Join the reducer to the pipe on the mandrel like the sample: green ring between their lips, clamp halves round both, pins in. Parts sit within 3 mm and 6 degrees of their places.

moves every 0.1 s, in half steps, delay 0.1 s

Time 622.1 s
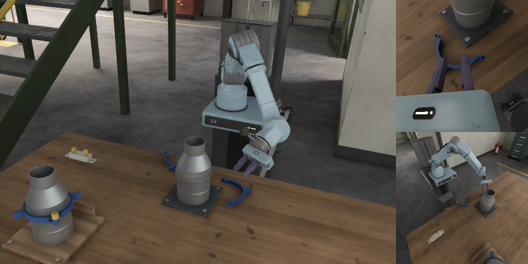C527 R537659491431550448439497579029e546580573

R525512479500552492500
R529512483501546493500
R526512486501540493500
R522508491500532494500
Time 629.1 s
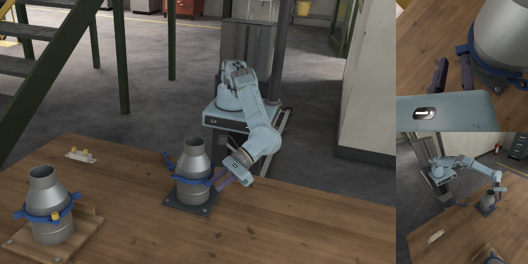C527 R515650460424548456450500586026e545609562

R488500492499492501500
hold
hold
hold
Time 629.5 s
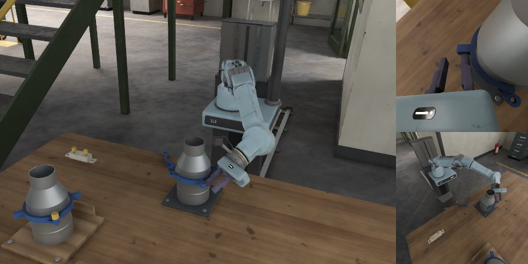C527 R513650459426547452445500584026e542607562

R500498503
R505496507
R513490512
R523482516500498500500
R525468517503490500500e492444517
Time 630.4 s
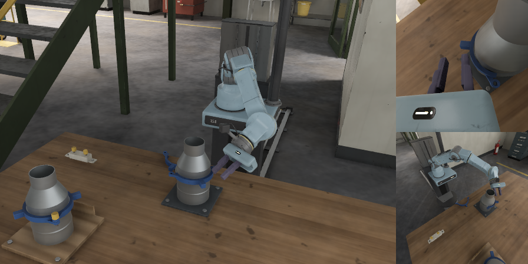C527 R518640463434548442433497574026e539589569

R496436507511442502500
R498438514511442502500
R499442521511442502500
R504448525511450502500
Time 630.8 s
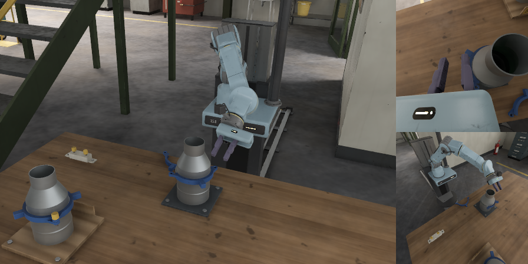C527 R518627465461552424409490540026e526573580

R504454528509456502500
R505458529507458501500
R501462534507458501500
R503468538510456501500
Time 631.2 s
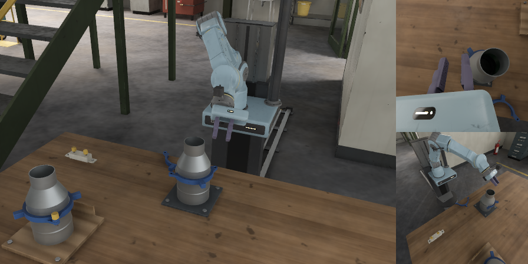C527 R519616472487557419401487506026e513565591

R500478541510454501500
R495500541510448501500
R490530540511444502500
R482562538511442502500
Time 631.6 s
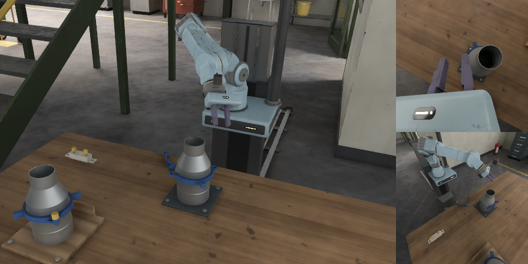C527 R520612480514562423405485471026e492572598

R479584538511440502500
R472598542513438501500
R465598547513440501500
R458598554513440501500
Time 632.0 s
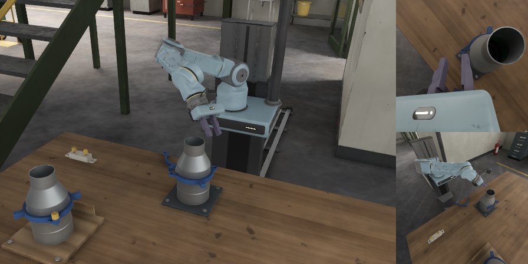C527 R515628489542569441427487433026e474596599

R452596559514440502500
R443598565513440504500
R442590563511442502500e494578492
R442580560513448501500e502584486
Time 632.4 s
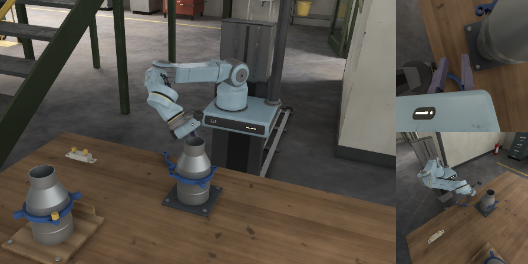C527 R505648502560574471464493407026e468617598

R446570553511456502500e506578484
R455554540509466502500e511558488
R471534525506480500500e508532491
Re505516491
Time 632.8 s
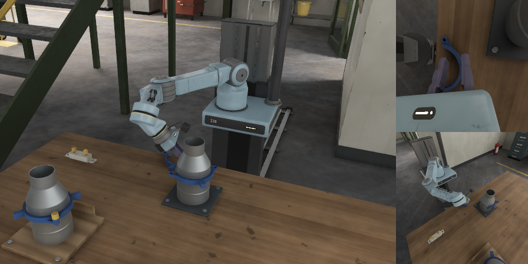C527 R494661512564577496495498400026e468631596

R497506503
R500502500501498501500
R499504501
R500502500500500500500
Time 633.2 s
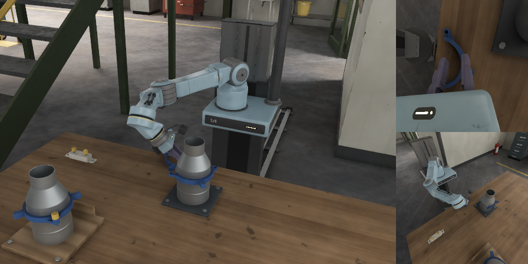C527 R492663514564577499499500400026e469633595

hold
R500500500
R501500501500498500500
R504500501500490500500
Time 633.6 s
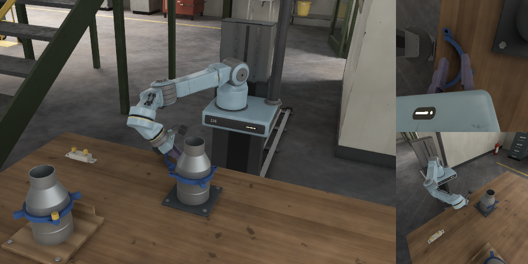C527 R492663514564577499499500400026e469633595

R510502498500482500500e522504476
R514506497500476500500e534522463
R513514498500474500500e539536463
R508524500500482500500e529534472
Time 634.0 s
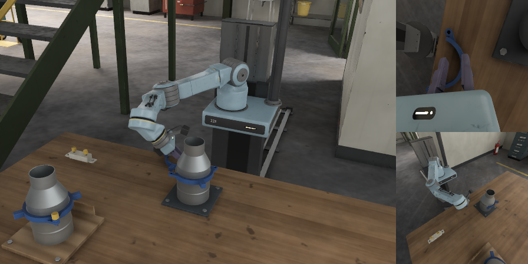C527 R494664514564577507511500401026e473635591

R504532501501492501500
R501528501
R500518500500500500474
R499508501
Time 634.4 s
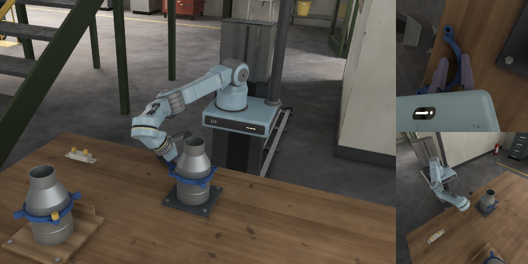C527 R495670514563577513519500402026e477641587

hold
hold
hold
hold
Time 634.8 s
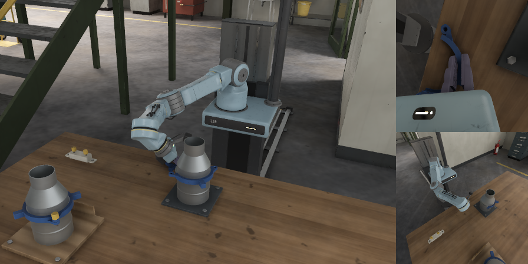C527 R495670514563577512519500402009e477642587

hold
R500492500
R501480501
R506460503500508500500
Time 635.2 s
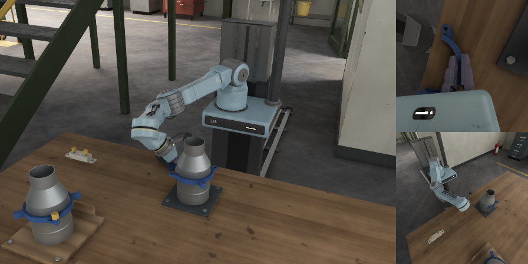C527 R495669514563577512519500402008e477641588

R511444502500518500500
R520430505500532500500e462486541
R527424506500546500500e454490550
R523430505500554500500e455492551
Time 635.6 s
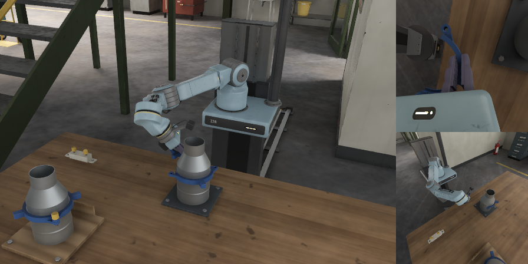C527 R499657515564577501501500400008e471637592

R515442498500558500500e462496550
R505462488499562499500
R494480483499562499500
R484492479499562499500
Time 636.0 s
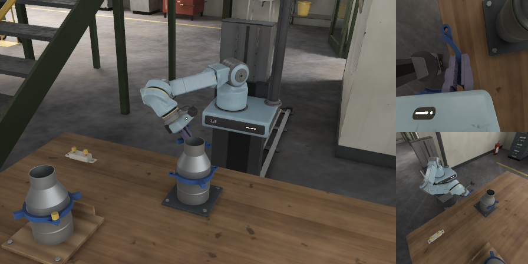C527 R501646514558577473458500409008e463636603

R477498481500560500500e481502529
R470500486500562500500e480500533
R464504489500562500500e480492533
R459514492500560500500e483494530
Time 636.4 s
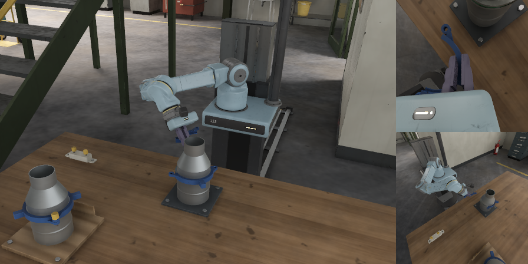C527 R496646510540577450422500437008e458636610

R450530489500560500500e486500528
R441554487499562501500e490512520
R440572486499558501500e495524512
R444578487500552500500e498528509
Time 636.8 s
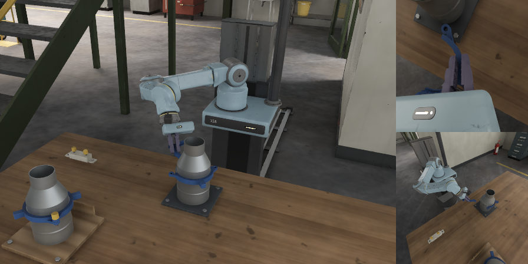C527 R485654507514577437403500477008e455636615

R454572491500540500500e500530506
R472556496500524500500e503530500
R486540498501512501500e503522500
R494524500e501514501
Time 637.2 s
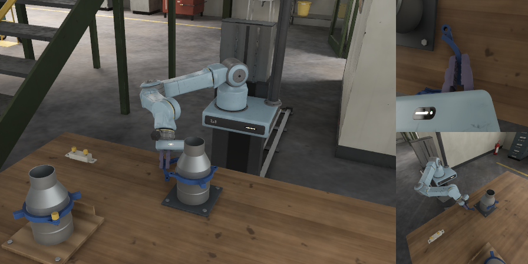C527 R477668506499576436400501502008e455642616

R500514500500502500514
R499508501
hold
hold
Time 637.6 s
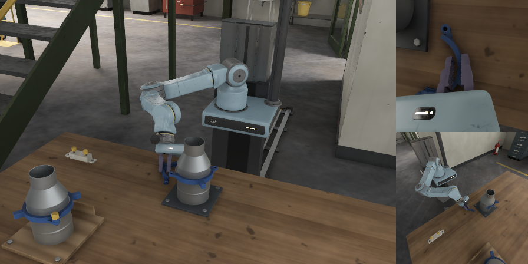C527 R476671506498577436400500504020e456644617

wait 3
R499498499
R497496500
R497486500
R499478501
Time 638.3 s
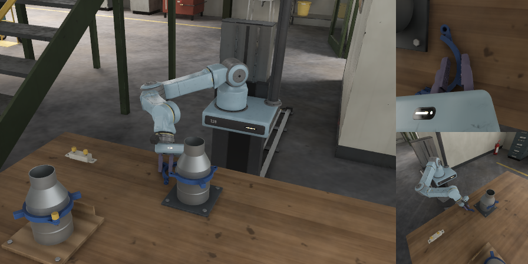C527 R476670506498577436400500504022e456644617

R499466507499496501500
R495458517497492503506e489480517
R490456540495486506500e481492542
R487466564493478510500e472502569
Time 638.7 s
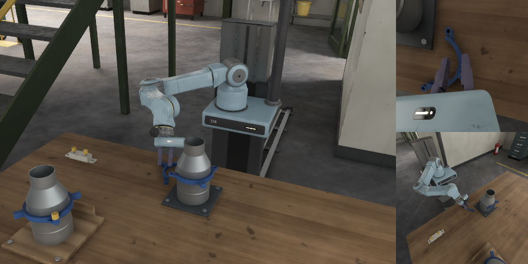C527 R476663507499576435400499501025e454640618

R484472586491468510500e468514591
R483480598489462512500e470528606
R488488590488460510500e480538599
R494494571488456508500e490540575
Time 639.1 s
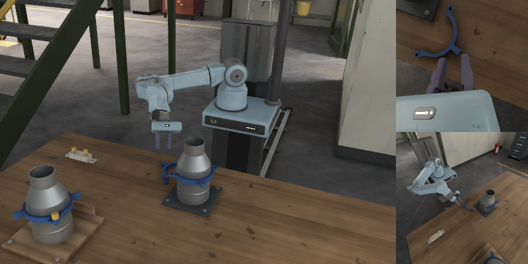C527 R472657525507571430403490480028e448642637

R500502541490452502500e500544541
R508510512494452495500
R513516474495452487500e510518463
R516520444498454482500e515506427
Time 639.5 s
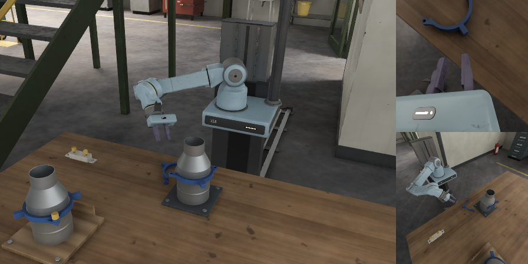C527 R472657535530567432415486449028e447651647

R518522424502460480500
R518520421502464480500
R514514437501474484500
R508510459501484490500
